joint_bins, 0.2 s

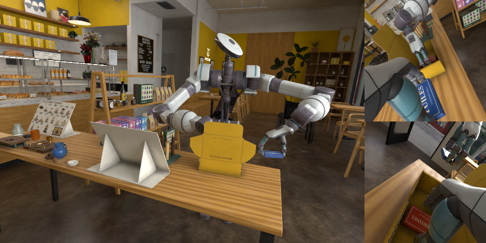R joints 72 32 -65 97 75 -61 -33, 651 26 36, 1 0 -100, 10 100 0, 74, tips 21 11 153, 30 105 155, 6 105 154. L joints 92 65 -82 98 112 -58 -61, 660 296 135, 0 -1 -100, -12 99 -1, 95, tips 22 2 154, 30 -113 155, 6 -114 154. Torso joints 473. Base. Camera 1881 58 530, -95 -22 -21, -23 97 4

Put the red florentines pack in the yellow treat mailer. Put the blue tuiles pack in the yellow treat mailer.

137 131 130 137 133 120 137 158 128 128 128 128 128 128 128 128 128 128 128 128 128 128 128 128 172 128 128 128 128 128 128 128 128 128 127 128 128 128
